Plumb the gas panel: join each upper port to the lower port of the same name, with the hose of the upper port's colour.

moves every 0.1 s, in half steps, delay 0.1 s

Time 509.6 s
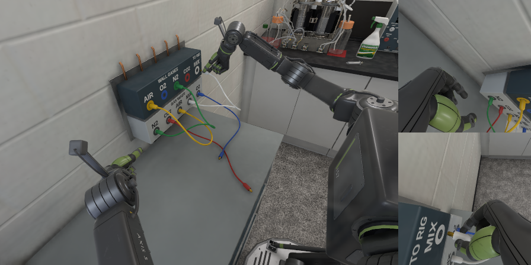C541 R502600473425566498546555569002t516536625i516562626m507545563r490543556l478542551e590593440 L448601346529527592579439493017t515476624i515431625m507457574r490460566l479461559e497571235

hold
hold
R497496501498496496500
R494494501495492492500
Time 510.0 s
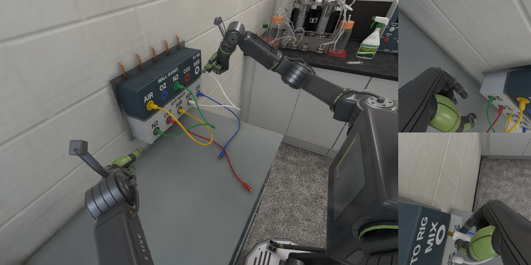C541 R502601473425566497546555569002t516536625i515562626m507545563r490543556l478542551e590593440 L448601346529527592579439493017t515476624i515431625m507457574r490460566l479461559e497571235

R489492502494488491500
R488492504492488490500
R488494504495492492500
R491496503
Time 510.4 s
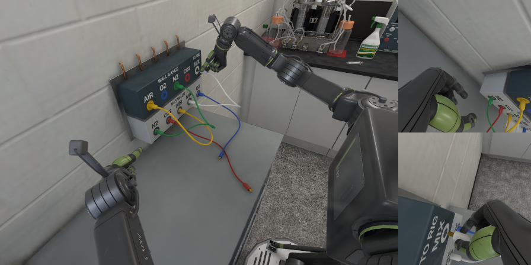C541 R499600474430571488544556570002t516536625i515562626m507545563r490543556l478542551e585589438 L448601346529527592579439493017t515476624i515431625m507457574r490460566l479461559e497571235

R493496503
R493496503t500510497
R493498503
R494498501t501511497i502487496
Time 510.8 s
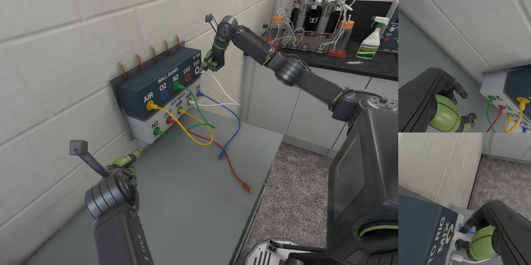C541 R497600475431571488545555570002t514537624i515562626m507545563r490543556l478542551e582587436 L449601346529527592579439493017t515476624i515431625m507457574r490460566l479461559e497571235

Rt502512496i502485495
Rt503514495i503484494
Rt504516495i503482494
Rt504518494i503481493
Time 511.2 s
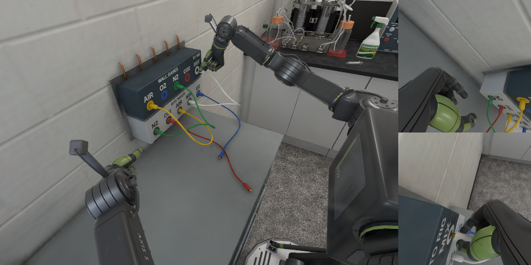C541 R497600475431571488545555570001t513537624i515562626m507545563r490543556l478542551e581587436 L449601346529527592579439493017t515476624i515431625m507457574r490460566l479461559e497571235

R497496498t505519493i504479492
hold
R497494498
R494494498
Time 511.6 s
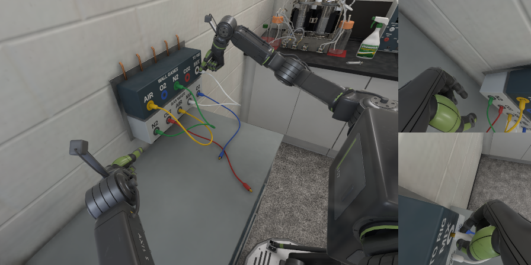C541 R497600475431571488545555570000t513538624i517562626m507545563r490543556l478542551e581587436 L449601346529527592579439493017t515476624i515431625m507457574r490460566l479461559e497571235

R492492497
R491492499
hold
R491496496
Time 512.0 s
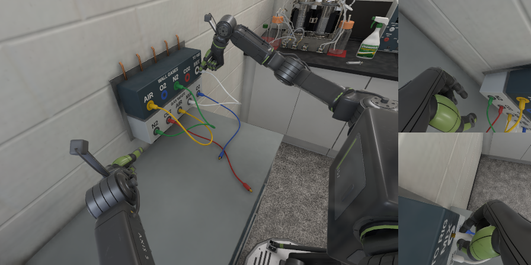C541 R497599476431572488545555570000t512538624i517562626m507545563r490543556l478542551e580586435 L449601346529527592579440493017t515476624i515431625m507457574r490460566l479461559e497571235

Rt507518494
hold
hold
hold
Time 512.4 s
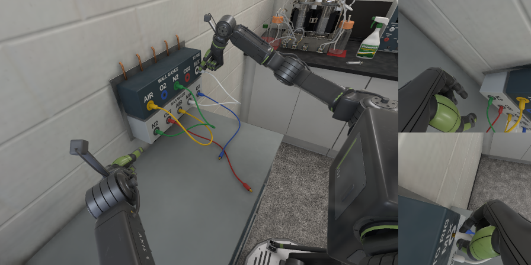C541 R496600476431572488545555570000t513538624i517562626m507545563r490543556l478542551e580586435 L449601346529527592579439493017t515476624i515431625m507457574r490460566l479461559e497571235

R494494494t508518493
R492494495
R490494493
R490494493
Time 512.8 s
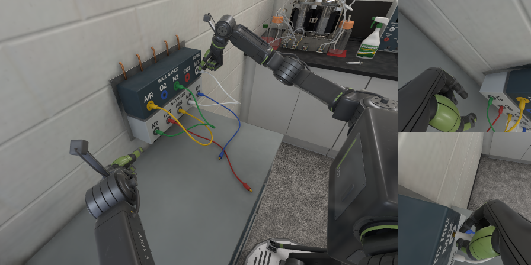C541 R496599475431572488545555570000t514538624i517562626m507545563r490543556l478542551e579586435 L449601346529527592579439493017t515476624i515431625m507457574r490460566l479461559e497571235

R491494496
hold
R491496496
hold
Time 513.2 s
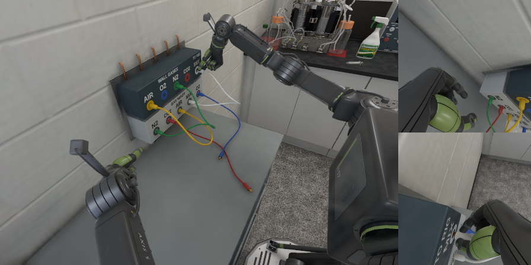C541 R496599475431572488545555570000t515539624i517562626m507545563r490543556l478542551e579586435 L449601346529527592579440493017t515476624i515431625m507457574r490460566l479461559e497571235

hold
hold
hold
hold
R498498496t503509497i500489497
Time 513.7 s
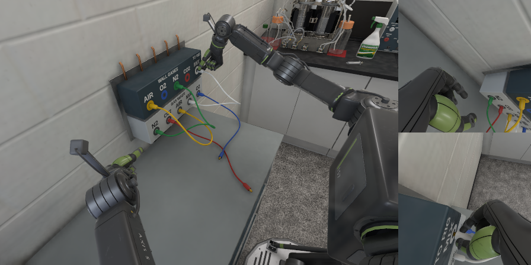C541 R496599475431572488545555570000t515539624i517563626m507545563r490543556l478542551e579586435 L449601346529527592579440493017t515476624i515431625m507457574r490460566l479461559e497571235

R504498498499500502500t500499500i500499500
R504498498500502500500t500498500i500502500
Rt500496500i501504500
Rt500491500i500506499m500500502r500499502l500499501
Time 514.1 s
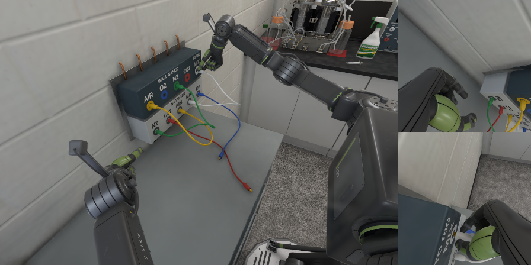C541 R496599475431572489546555570004t515536624i516566626m507545563r490543556l478542551e579586435 L448601346529527592579439493017t515476624i515431625m507457574r490460566l479461559e497571235

Rm500499506r500497503l501497503
R507500497501500506500i499501499r500498506l501498505
R507502497503502509500i499497500m500500506r500499504l500499503
R509504497508504517500m500500506l500500502e540526516
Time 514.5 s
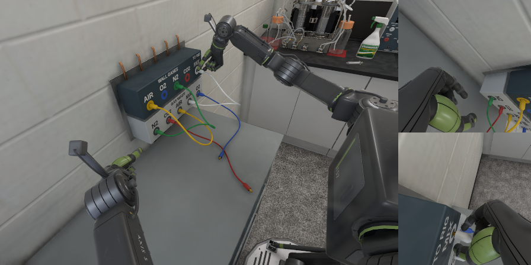C541 R496599475430570489545556570013t515528624i516569625m507544568r490540561l479539555e581587436 L448601346529527592579439493017t515476624i515431625m507457574r490460566l479461559e497571235

R512504496513504525500m500500502r500500502l500501503
R515506495513504528500m500500502
R514506493514506530500m500500502r500500502
R514508493514506530500r500500502l501500501
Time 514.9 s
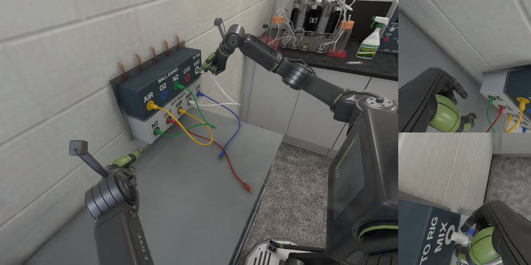C541 R498601474416555499536556574012t515528624i515566626m507544573r490540563l478540558e595596441 L449601346529527592579439493017t515476624i515431625m507457574r490460566l479461559e497571235

R512508493514504530500r500500502
R512506493514504530500r500500502l500499501
R512506493513506528500l500499501
R510504495509504520500
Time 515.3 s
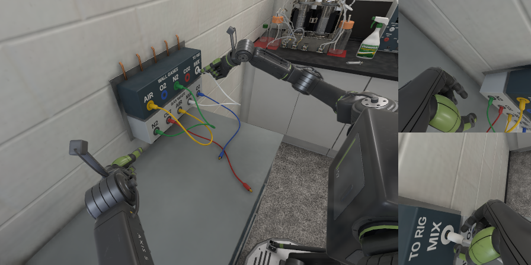C541 R500602474407537506528556578012t515528624i515566626m507544574r490540566l478539559e604602442 L448601346529527592579439493017t515476624i515431625m507457574r490460566l479461559e497571235

R506502494506502513500
hold
hold
hold
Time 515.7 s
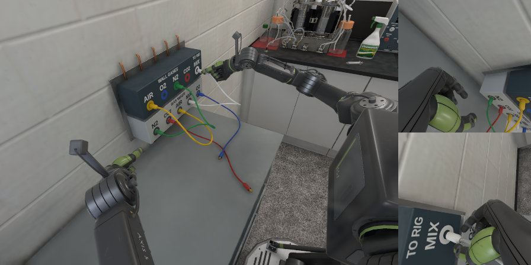C541 R500602473405529509525555580012t515528624i515566626m507544574r490540566l478539559e609605442 L448601346529527592579439493017t515476624i515431625m507457574r490460566l479461559e497571235

R498498499t500505500i500494500
R497498498
Rt500505500i500493500
Rt501505500i501493500
Rt500499500i501493500
